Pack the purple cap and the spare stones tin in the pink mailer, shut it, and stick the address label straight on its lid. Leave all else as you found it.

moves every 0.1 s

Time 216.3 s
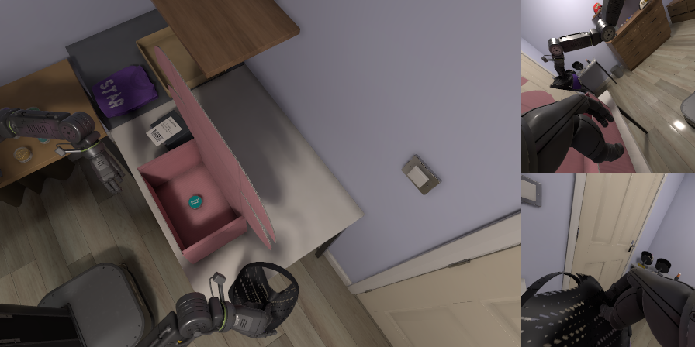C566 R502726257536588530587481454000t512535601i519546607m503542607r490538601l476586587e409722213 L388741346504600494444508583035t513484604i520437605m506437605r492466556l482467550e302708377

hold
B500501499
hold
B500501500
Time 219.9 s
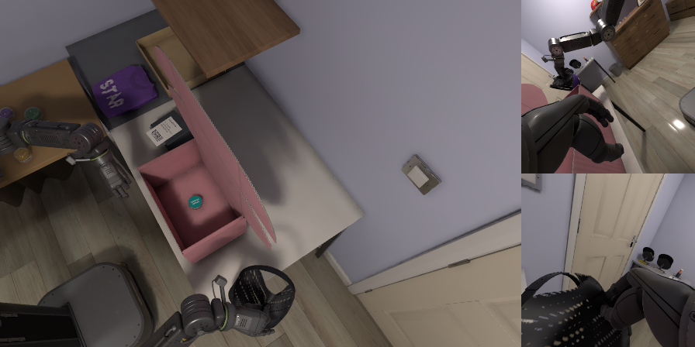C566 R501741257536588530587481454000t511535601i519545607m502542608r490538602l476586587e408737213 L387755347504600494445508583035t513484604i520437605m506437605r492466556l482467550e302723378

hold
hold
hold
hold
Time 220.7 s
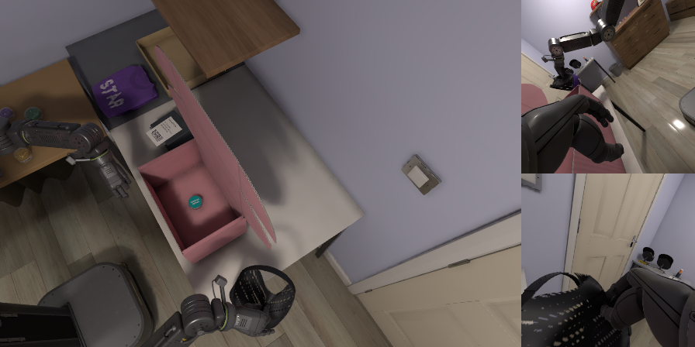C566 R501741257536588530587481454000t511535601i519545606m502542608r490538602l476586587e408737213 L387755347504600494445508583035t513484604i520437605m506437605r492466556l482467550e302723378

hold
hold
hold
hold
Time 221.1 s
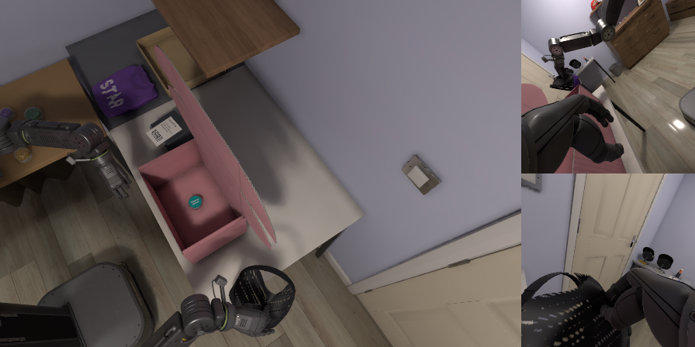C566 R501741257536588530587481454000t511535601i519545606m502542608r490538602l476586587e408737213 L387755347504600494445508583035t513484604i520437605m506437605r492466556l482467550e302723378

hold
hold
hold
hold
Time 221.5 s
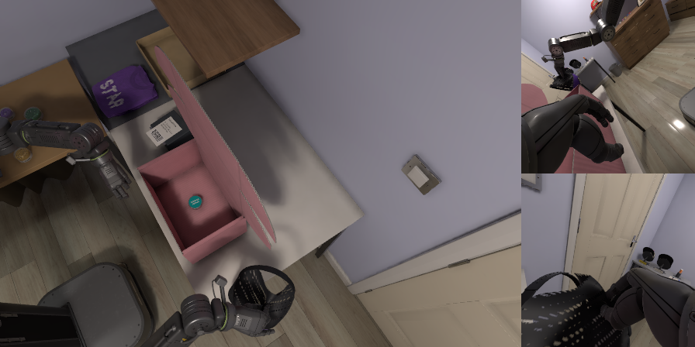C566 R501741257536588530587481454000t511535601i519545606m502542608r490538602l476586587e408737213 L387755347504600494445508583035t513484604i520437605m506437605r492466556l482467550e302723378

hold
hold
hold
hold
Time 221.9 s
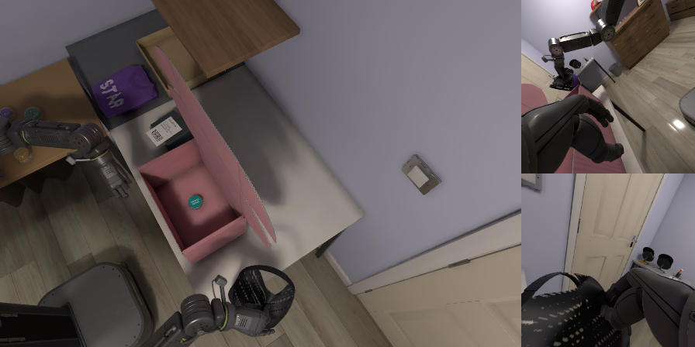C566 R501741257536588530587481454000t511535601i519545606m502542608r490538602l476586587e408737213 L387755347504600494445508583035t513484604i520437605m506437605r492466556l482467550e302723378

hold
hold
hold
hold
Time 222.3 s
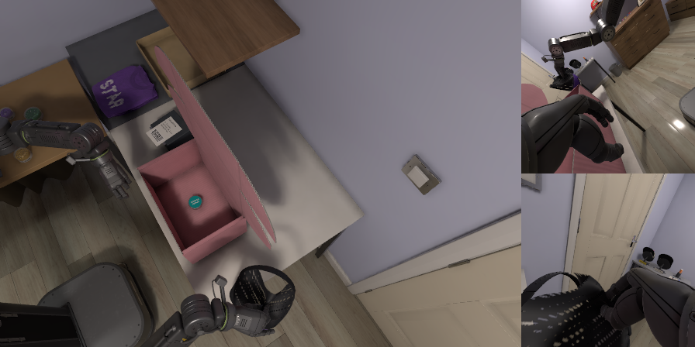C566 R501741257536588530587481454000t511535601i519545606m502542608r490538602l476586587e408737213 L387755347504600494445508583035t513484604i520437605m506437605r492466556l482467550e302723378

hold
hold
hold
hold
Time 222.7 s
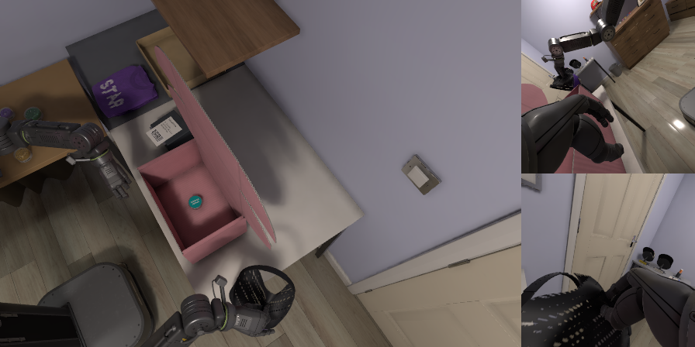C566 R501741257536588530587481454000t511535601i519545606m502542608r490538602l476586587e408737213 L387755347504600494445508583035t513484604i520437605m506437605r492466556l482467550e302723378

hold
hold
hold
hold
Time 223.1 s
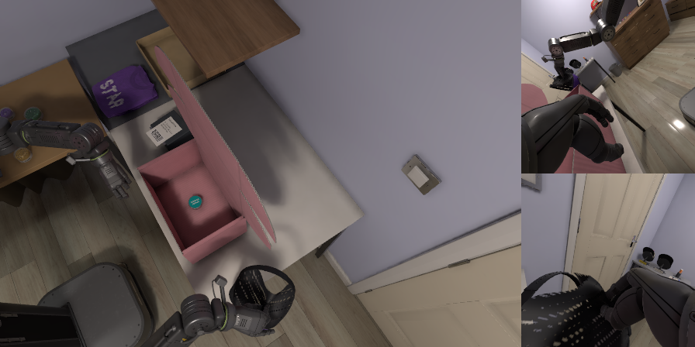C566 R501741257536588530587481454000t511535601i519545606m502542608r490538602l476586587e408737213 L387755347504600494445508583035t513484604i520437605m506437605r492466556l482467550e302723378

R494495503498492499500
R488490506497484498500
R480484511496477497500
R475478514496474498500
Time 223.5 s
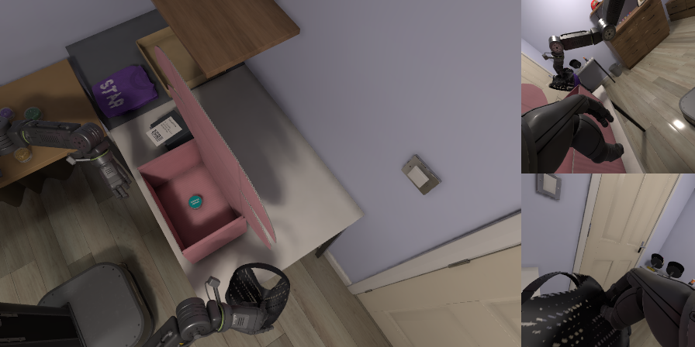C566 R498738259533589533592478468000t511535601i519545606m502542608r490538602l476586587e407737209 L387755347504600494445508583035t513484604i520437605m506437605r492466556l482467550e302723378

R470474520497472499500
R468469524498472500500e505490489
R467465529500474500500e510481488
R469463533500477500500e514471488
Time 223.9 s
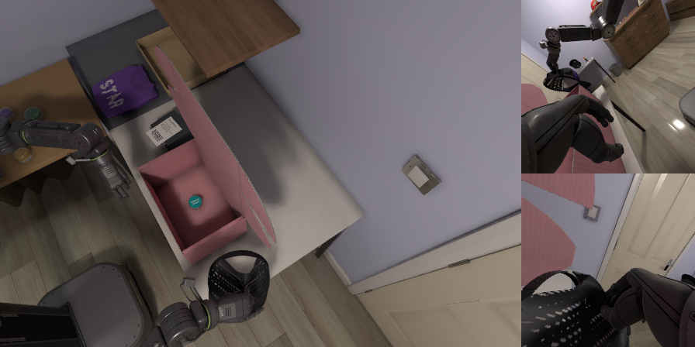C566 R488729267522589539597476500000t511535601i519545606m502542608r490538602l476586587e409734204 L387755347504600494445508583035t513484604i520437605m506437605r492466556l482467550e302723378

R471462535500480500500e516464491
R474463537500482501500e517460497
R476463539501483501500e516460502
R477464540501484501500e516459509
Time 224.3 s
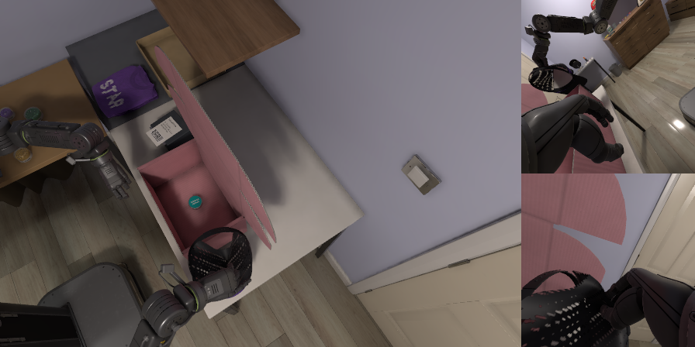C566 R478716280513590542595477522000t512535601i519545606m502542608r490538602l476586587e414721202 L387755347504600494445508583035t513484604i520437605m506437605r492466556l482467550e302723378

R478465542501484501500e514462515
R478466543500485500500e512467523
R478468544500486500500e510473531
R478471546500487500500e508473532
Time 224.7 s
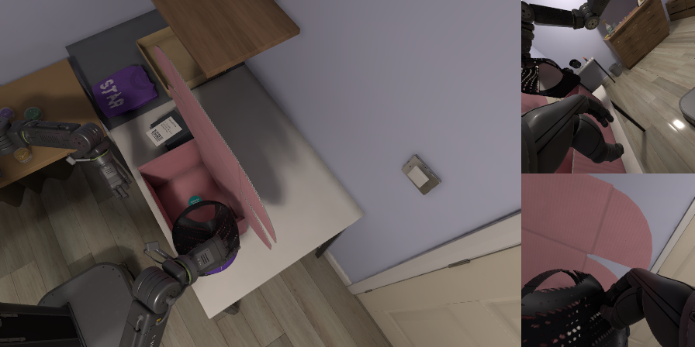C566 R472706294505590544590477537000t512535601i519545607m502542607r490538601l476586587e418710209 L387755347504600494445508583035t513484604i520437605m506437605r492466556l482467550e302723378

R478475548501487500500e506476535
R478478549501488500500
R478483551501488500500
R478488552500489500500
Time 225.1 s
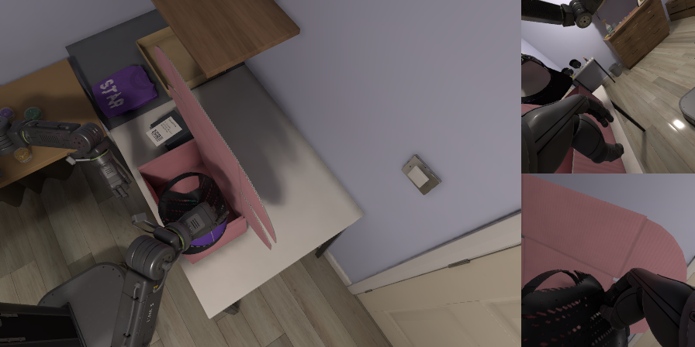C566 R465698311498590544584477550000t512535601i519546607m502542607r490538601l476586587e420702221 L387755347504600494445508583035t513484604i520437605m506437605r492466556l482467550e302723378

R478492552500490500500
R478494550501491499500
R481496542501493499500
R485498532501495500500
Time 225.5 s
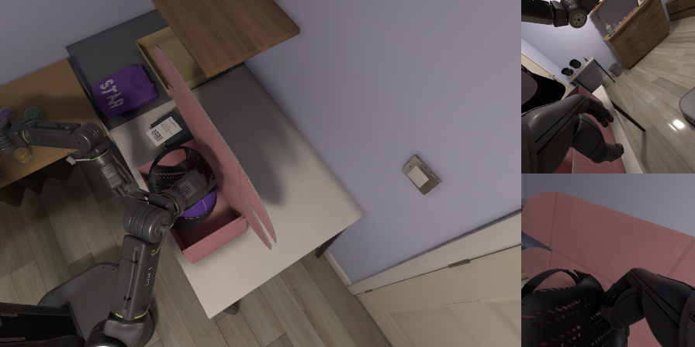C566 R457695331492590544576477561000t513534601i519546607m502541607r490537601l476586587e418699236 L387755347504600494445508583035t513484604i520437605m506437605r492466556l482467550e302723378

R491499519501497500500
hold
hold
hold
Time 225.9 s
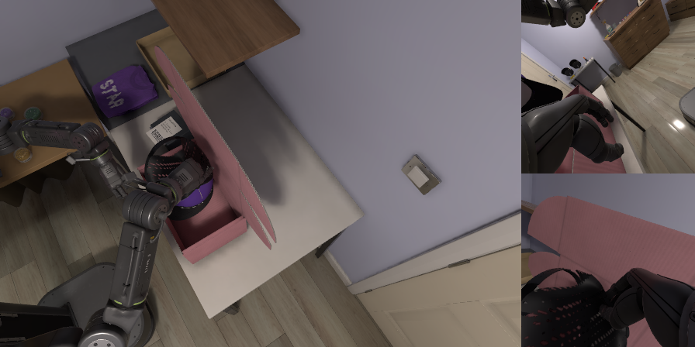C566 R454695336491589544574477563000t513534601i519546607m502541607r490537601l476586587e417699240 L387755347504600494445508583035t513484604i520437605m506437605r492466556l482467550e302723378

hold
hold
R499499498
hold
